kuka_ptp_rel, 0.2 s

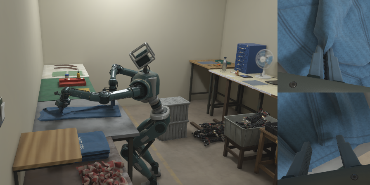R joints 108 -14 -98 91 -72 78 -77, 289 161 843, 0 1 -100, -1 -100 -1, 45. L joints 84 43 -71 45 89 -75 -31, 667 396 848, 38 -21 -90, -52 -86 -1, 5. Torso joints 243. Base. Camera -256 2297 1639, 14 -95 -29, -99 -15 2

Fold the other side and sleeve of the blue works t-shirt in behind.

R: PTP_REL {A1 -0.78, A2 -0.40, A3 -1.06, A4 -0.61, A5 -0.59, A6 -0.77, A7 1.07}
L: GRIP(2.2)
